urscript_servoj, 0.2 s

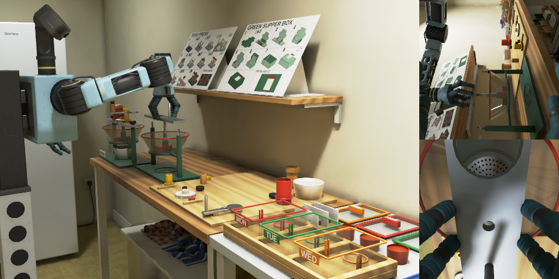R joints 107 19 -93 80 -75 96 -113, 497 -49 243, 0 -1 -100, 99 -10 0, 53, tips 19 -35 130, 19 34 131, -19 34 131, -19 -35 131. L joints 71 129 -129 130 -13 76 39, 164 237 155, 21 -98 3, 3 -3 -100, 112, tips 19 66 131, 19 -66 131, -19 -66 131, -19 66 131. Torso joints 718. Base. Camera -420 -1678 448, 57 81 -16, 82 -57 -1
servoj([1.8742, 0.3375, -1.6164, 1.4039, -1.3044, 1.6778, -1.9679]) # right
rq_move(133) # right
set_thumb([0.019, -0.035, 0.130]) # right
set_index([0.019, 0.034, 0.131]) # right
set_middle([-0.019, 0.034, 0.131]) # right
set_ring([-0.019, -0.035, 0.131]) # right
servoj([1.2457, 2.2521, -2.2435, 2.2729, -0.2224, 1.3275, 0.6817]) # left
rq_move(0) # left
set_thumb([0.019, 0.066, 0.131]) # left
set_index([0.019, -0.066, 0.131]) # left
set_middle([-0.019, -0.066, 0.131]) # left
set_ring([-0.019, 0.066, 0.131]) # left
set_torso([0.718])
set_base([0.000, 0.000, 0.0000])

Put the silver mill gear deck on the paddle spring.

servoj([1.8715, 0.3495, -1.6155, 1.4229, -1.3073, 1.6683, -1.9613]) # right
rq_move(168) # right
set_thumb([0.019, -0.011, 0.125]) # right
set_index([0.019, -0.001, 0.119]) # right
set_middle([-0.019, -0.001, 0.119]) # right
set_ring([-0.019, 0.000, 0.120]) # right
servoj([1.2449, 2.2531, -2.2431, 2.2736, -0.2235, 1.3271, 0.6814]) # left
